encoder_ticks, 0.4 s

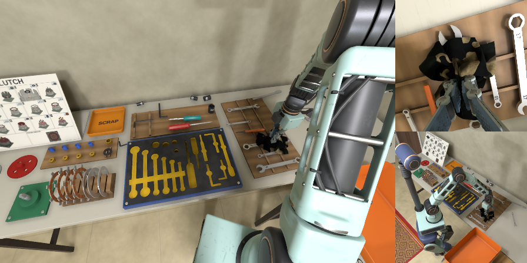R joints -5 39 -11 105 12 38 46, 514 -33 48, 0 0 -100, -87 -50 0, 4. Torso joints 352. Base. Camera -9 157 680, 58 18 -80, 30 -96 0
1992,2489,1918,3243,2185,2475,2576,4,352,0,0,2048

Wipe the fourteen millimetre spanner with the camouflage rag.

1966,2478,1915,3271,2184,2458,2596,0,352,0,0,2048
